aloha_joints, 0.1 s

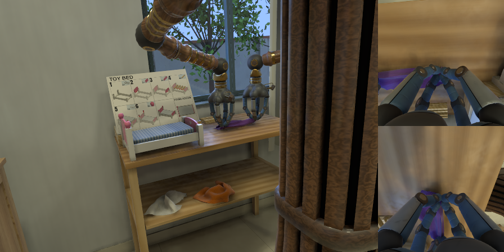R joints 54 73 -103 98 70 -79 -86, 669 -293 805, 1 0 -100, -69 73 0, 2, tips 0 -10 178, 11 2 178, 0 12 179, -16 1 178. L joints 9 80 -108 80 83 -70 24, 675 -93 804, 1 0 -100, -65 76 0, 6, tips 0 12 179, 15 0 181, 2 -14 178, -7 0 177. Torso joints 343. Base. Camera -446 514 1144, 90 -34 -26, -37 -92 -8
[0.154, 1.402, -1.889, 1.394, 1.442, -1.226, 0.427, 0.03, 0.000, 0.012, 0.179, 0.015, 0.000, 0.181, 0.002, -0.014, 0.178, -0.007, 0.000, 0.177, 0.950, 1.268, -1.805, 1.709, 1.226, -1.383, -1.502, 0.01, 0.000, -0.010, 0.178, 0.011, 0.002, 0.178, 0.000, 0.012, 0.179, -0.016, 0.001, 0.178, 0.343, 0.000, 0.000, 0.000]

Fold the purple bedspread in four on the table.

[0.168, 1.390, -1.901, 1.445, 1.416, -1.223, 0.471, 0.00, 0.000, -0.009, 0.166, -0.019, 0.000, 0.158, 0.001, 0.014, 0.160, 0.019, 0.000, 0.159, 0.979, 1.260, -1.831, 1.756, 1.207, -1.380, -1.478, 0.00, 0.000, 0.011, 0.165, -0.017, 0.000, 0.158, 0.000, -0.018, 0.158, 0.011, 0.000, 0.160, 0.344, 0.000, 0.000, 0.000]
